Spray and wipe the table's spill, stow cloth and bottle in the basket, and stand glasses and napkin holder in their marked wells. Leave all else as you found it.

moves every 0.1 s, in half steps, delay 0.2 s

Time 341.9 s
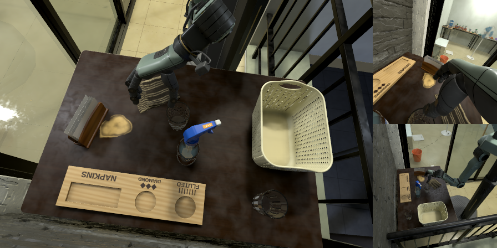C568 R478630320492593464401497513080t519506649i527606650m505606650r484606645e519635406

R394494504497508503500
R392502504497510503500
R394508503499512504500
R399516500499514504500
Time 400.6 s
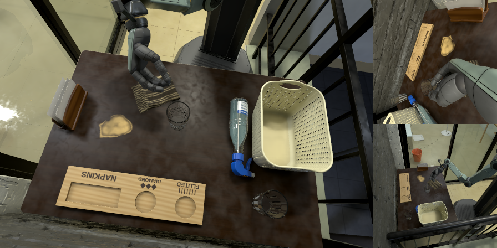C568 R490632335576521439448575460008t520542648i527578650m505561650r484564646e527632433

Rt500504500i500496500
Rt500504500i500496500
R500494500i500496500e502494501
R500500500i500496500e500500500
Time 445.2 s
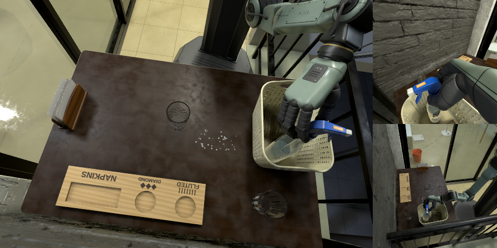C568 R580614291528580446411500454027t520532648i527578650m505579650r484573645e572625405

Rr500501500
Rt500499500i500501500m500501500r500502500
Ri500501500m500501500
Rt500497500i500503500m500504500r500504500
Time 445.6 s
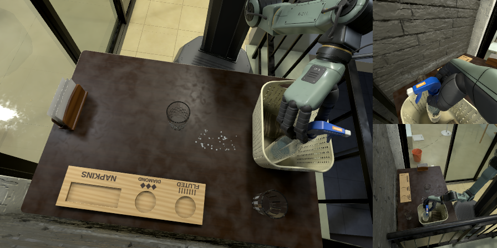C568 R580614291528580446411500454031t520530648i527580650m505580650r484574645e572625405

Rt500493500i500508500m500508500r500509500
Rt500490500i500510500m500510500r500515500
Rt500489500i500511500m500511500r500517500
Rt500489500i500511500m500511500r500514500
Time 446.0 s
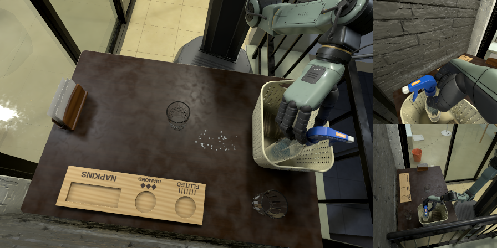C568 R580615291528580446411500454044t520524648i528587650m505587650r484583645e572625405

Rt500493500r500510500
hold
hold
hold
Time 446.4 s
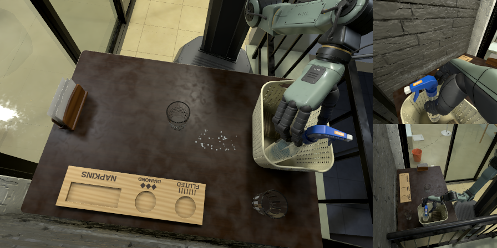C568 R580615291528580446411500454065t519514648i528598650m505598650r484598645e572625405

hold
R493480515
R485462527
R482452532
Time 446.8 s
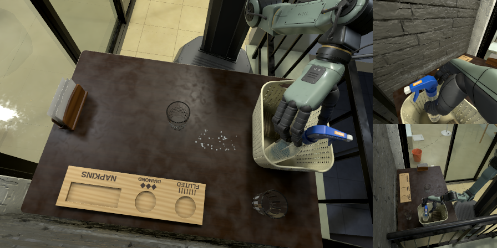C568 R580613293528580446411500454065t519514648i528598650m505598650r484599645e572625405

R482452530t500499500i500501500m500501500r500501500
R476470516504492501500t500496500i500505500m500504500r500504500
R466492496507482504500t500492500i500508500m500508500r500508500
R439508475509474505500t500490500i500510500m500510500r500510500
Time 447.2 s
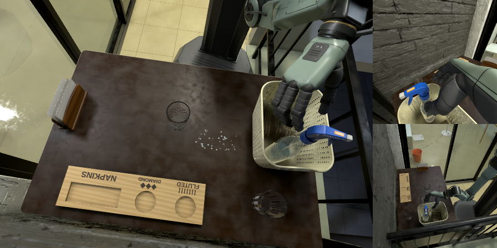C568 R576604298528580446412500453066t519513648i528598650m505599650r484599645e572624404

R419516458509468505500t500489500i500511500m500511500r500511500
R418518441509466505500t500490500i500510500m500510500r500510500
R430520428509466505500
R455524417508466507500
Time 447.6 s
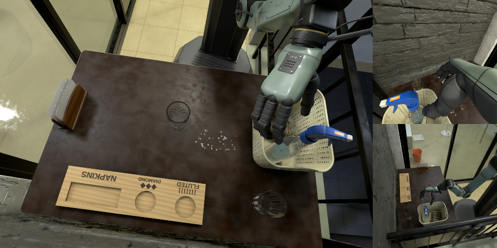C568 R561607290536585461426501433093t519500648i528613650m505612650r484613645e559621397

R474526408506468508500
R489526408503472509500
R497528415501474509500
R506532422501474509500
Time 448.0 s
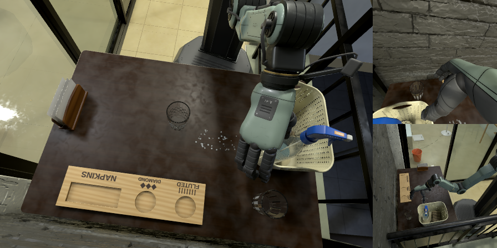C568 R554613272539589476445502417100t519497648i528615650m505615650r484616645e552610385

R507538431501474509500
R506542439500476508500
R509542457500480508500
R512540474500486506500
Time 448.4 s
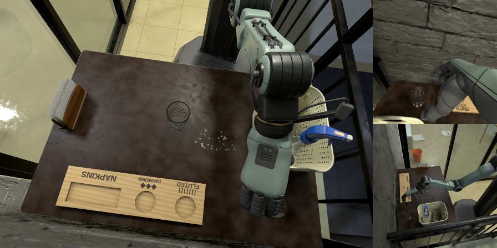C568 R555621257537592486463501407100t519497648i528615650m505615650r484616645e549599375

R510526488499492502500
hold
hold
R500500500
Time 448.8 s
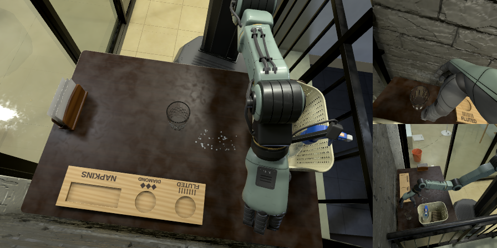C568 R556627254536593490470501405100t519497648i528615650m505615650r484616645e549596373

hold
R504500499
R506500500 B501500498
R508500502 B502500496
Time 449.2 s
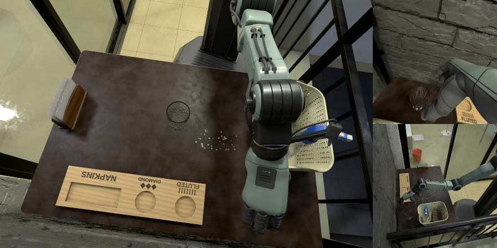C568 R557627254536593489470501405100t519497648i528615650m505615650r484616645e549596373

R507500504 B502500495
R511500505500498500500 B502500494
R517500505 B503500492
R521500507500498500500 B504500490
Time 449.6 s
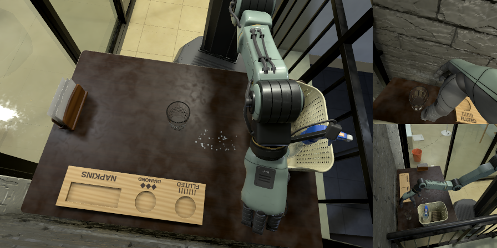C568 R555627254536593489469500405100t519497648i528615650m505615650r484616645e549597373

R523502507500496500500 B504500489
R529502507500496500500 B504500488
R536498507500496500500 B505500487
R541498509500496500500 B506500486
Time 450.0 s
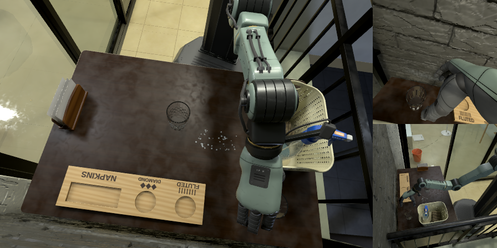C568 R553627254536593488468500405100t519497648i528615650m505615650r484616645e547599373

R545502510502494501500 B506500484
R547502511502494501500 B507500483
R549498511500494500500 B507500482
R555500511500494500500 B507500482
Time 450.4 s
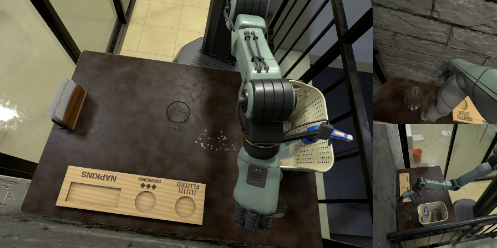C568 R551627254535593488467500406100t519497648i528615650m505615650r484616645e546601372

R560500510500492500500 B508500480
R563500512500492500500 B508500479
R563500512501492498500 B508500479
R567500513501492498500 B509500479
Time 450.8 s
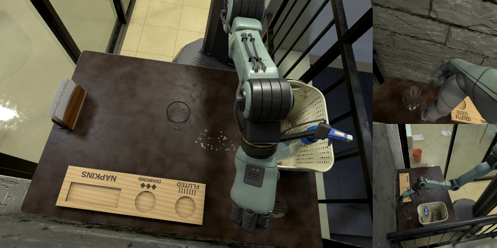C568 R550627254535593488466500406100t519497648i528615650m505615650r484616645e544603372

R571498514500492500500 B509500478
R572500512500492500500 B509500477
R572500512500490500500 B509500476
R574500513500490500500 B510500476
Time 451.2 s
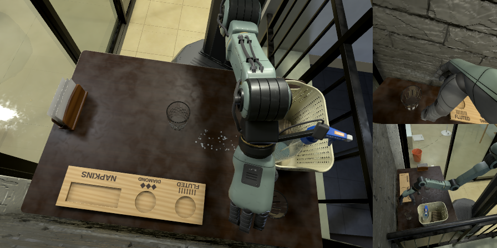C568 R549627254535593487466500406100t519497648i528615650m505615650r484616645e542606371

R576500513501490498500 B510500476
R579500514501490498500 B510500475
R579500514500490500500 B509500475
R580500512500490500500 B509500476
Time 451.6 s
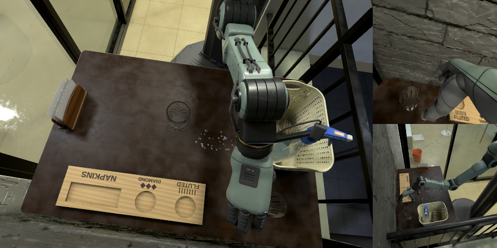C568 R548627254535593488466500406100t519497648i528615650m505615650r484616645e539608370

R582498513500490500500 B510500476
R580498512500490500500 B510500476
R578502512501490498500 B509500476
R577502514501490498500 B509500477
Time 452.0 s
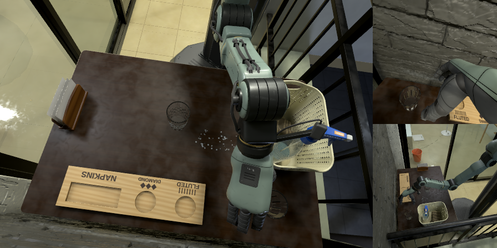C568 R548626254534593487466500406100t519497648i528615650m505615650r484616645e538609369

R577498514500492500500 B509500477
R576498511500492500500 B509500477
R574500511500490500500 B509500478
R574500511500490500500 B509500479
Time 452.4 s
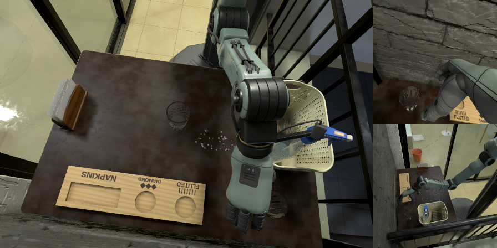C568 R548627254535593487465500406100t519497648i528615650m505615650r484616645e536611369

R572500510501490498500 B508500480
R570500511501492498500 B508500481
R566500510500492500500 B507500482
R562500509500492500500 B507500482
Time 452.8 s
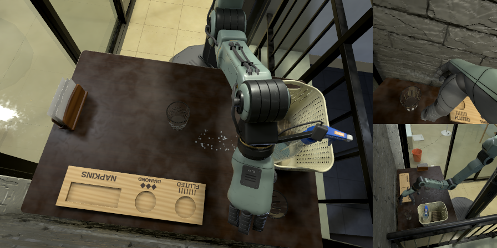C568 R549627253535593488466500406100t519497648i528615650m505615650r484616645e534611368

R558500510500492500500 B506500483
R556500509500492500500 B506500485
R554498509501494498500 B506500486
R550498507501494498500 B505500487
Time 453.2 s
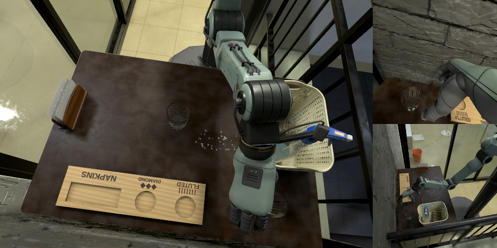C568 R550627253535593488467500406100t519497648i528615650m505615650r484616645e533612368

R546500506500494500500 B504500489
R542500507500494500500 B504500490
R538498506 B504500491
R530500505500496500500 B503500493
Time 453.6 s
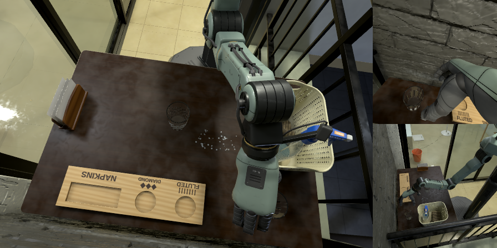C568 R552627253535593488468500405100t519497648i528615650m505615650r484616645e533612368

R526500504500496500500 B502500495
R524500503 B502500496
R518498502500498500500 B502500497
R512500502
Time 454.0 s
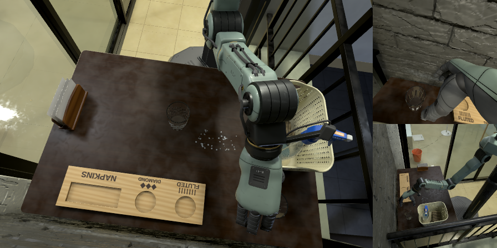C568 R553627253535593488468500405100t519497648i528615650m505615650r484616645e533612367

R508500500500498500500
R508500500
R508498500500498500500
hold
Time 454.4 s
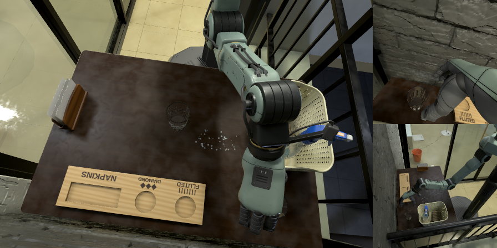C568 R555627253535593489469500405100t519497648i528615650m505615650r484616645e533612367

hold
hold
R509518499
R518536497
R521548494
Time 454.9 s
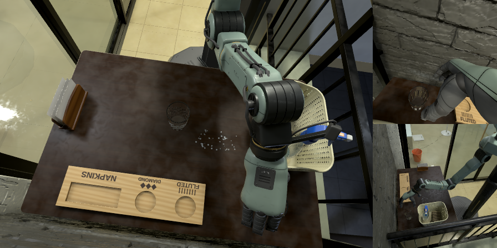C568 R556627253535593489469500405100t519497648i528615650m505615650r484616645e534612367

R523552493
R525554495498500499500
R523554495t500503500i500498500m500498500r500498500
R520552496t500506500i500495500m500495500r500495500
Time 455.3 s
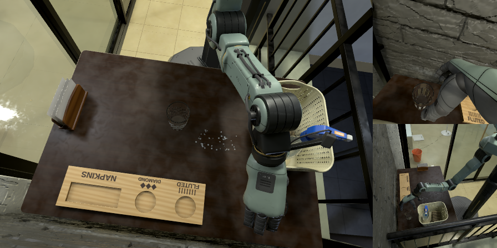C568 R560636252535593489470501405100t519497648i528615650m505615650r484616645e535613369

R518548495t500509500i500492500m500492500r500491500
R516540495t500511500i500490500m500490500r500490500
R512530495t500511500i500489500m500489500r500489500
R506516500t500512500i500489500m500489500r500489500
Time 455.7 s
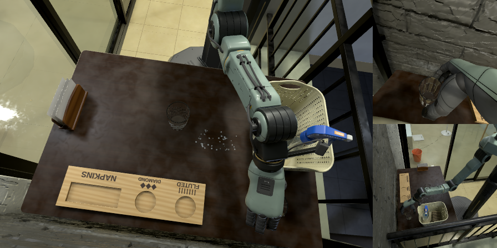C568 R565649251536593489470500405086t519504648i528609650m505609650r484609645e537615371

Rt500511500i500489500m500489500r500489500
Rt500500501i500499500m500499500r500494500
Rt500504500i500497500m501500500r500497500
Rt501511499i499495499m500500499
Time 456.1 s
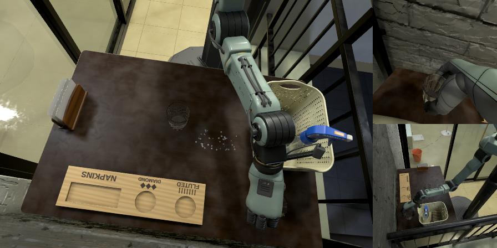C568 R566652250536593489470500405064t519515649i528598650m505597650r484597645e538615371

Rt501515498i499492499m500497499
Ri499492499
Rt501514498i500488499m500494499r500496500
hold
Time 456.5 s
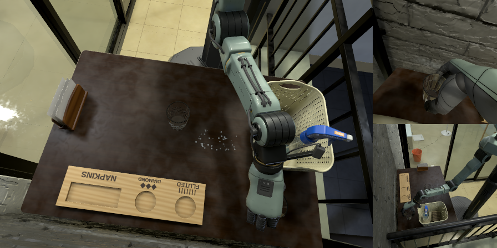C568 R566652250536593489470500405062t520517649i527598650m505598649r484595645e538615371

hold
Rt500515498
hold
R498496499
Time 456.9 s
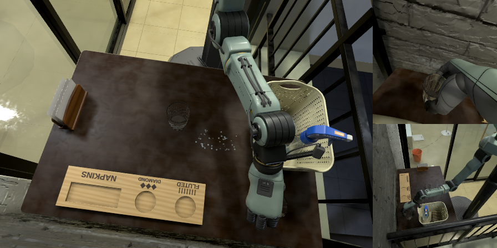C568 R566652250536593489470500405061t520516648i527597650m505596649r484591645e538615371

hold
hold
hold
R499476502
R494460500500502500500
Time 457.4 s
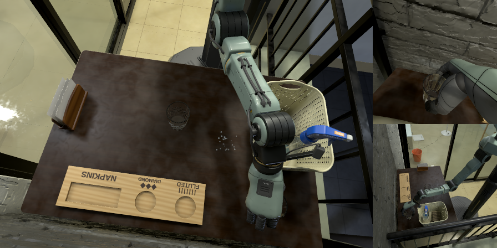C568 R566652250536593489470500405061t519517648i527597650m505597649r484591645e537615371

R467462498500510500500
R436474497500520500500
R413476496500526500500
R401476494500532500500
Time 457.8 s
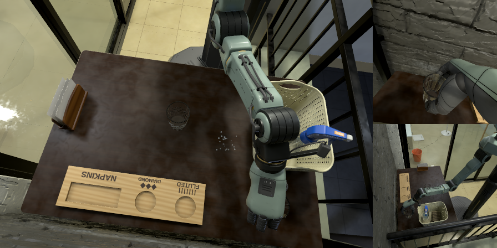C568 R561646250535593486464500407061t519517648i527597650m505597649r484591645e536615370

R399478496500534500500
R398480497500536500500
R396488499500538500500
R396496499500536500500
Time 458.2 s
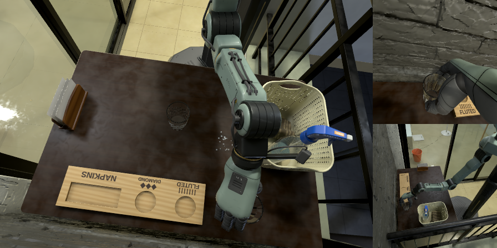C568 R539641249531593478443500418061t519517648i527597650m505597649r484591645e530615370

R399508502502534501500
R405516502501534503500
R429518501499526502500
R453514502499518502500
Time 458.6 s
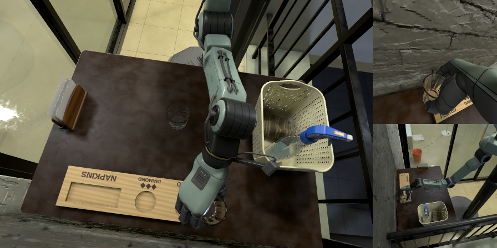C568 R519641248526592472425501434061t519517648i527597650m505597649r484591645e526615370

R479506502499510502500t502515499
R494500500
hold
hold
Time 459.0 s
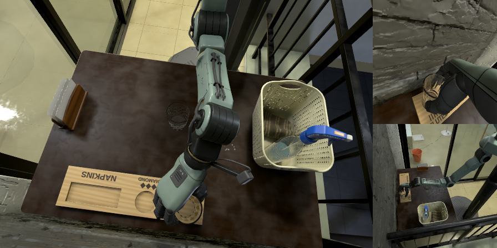C568 R507644248520593468416500446061t519516649i527597650m505597649r484591645e524615370

R501512503
R503526503502500501500
R501528503
R500522500t501512499i500492500m500496500
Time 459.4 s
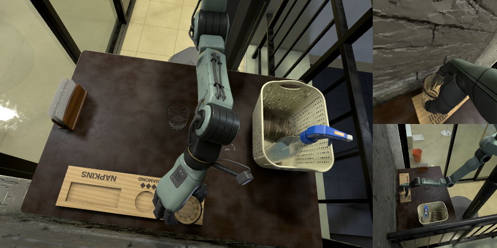C568 R507646249520593469416500446061t519516649i527597650m505596649r484591645e524615370

R499512502t500504500i500497500m500499500
Rt500499500i500501500m500501500
Rr500501500
Rt500499500i500501500m500501500r500502500
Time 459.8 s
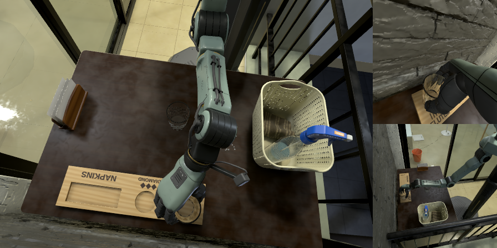C568 R507650249520593469416500446063t519516649i527598650m505597650r484591645e524615371

Rt500499500i500501500m500501500
Rt500497500i500503500m500503500r500504500
Rt500493500i500506500m500506500r500509500
Rt500491500i500508500m500508500r500514500
Ri500505500
